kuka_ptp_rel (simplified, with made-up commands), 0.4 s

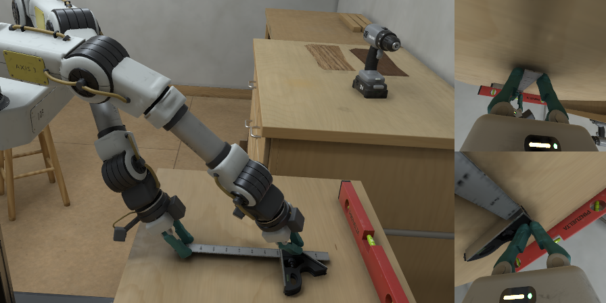R joints 17 83 13 49 24 23 -20, 687 -246 853, 54 21 -82, 21 90 37, 0. L joints -55 81 0 55 -56 36 99, 469 -245 838, 58 0 -81, 0 100 1, 24. Torso joints 736. Camera 539 -982 1418, 0 89 -45, 100 3 6

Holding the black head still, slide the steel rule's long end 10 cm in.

R: PTP_REL {A1 0.03, A2 -0.08, A3 0.04, A4 0.14, A5 0.01, A6 -0.08, A7 -0.05}
L: PTP_REL {A1 3.17, A2 4.60, A3 2.22, A4 -9.42, A5 2.03, A6 2.28, A7 -7.31}
L: GRIP(14.0)
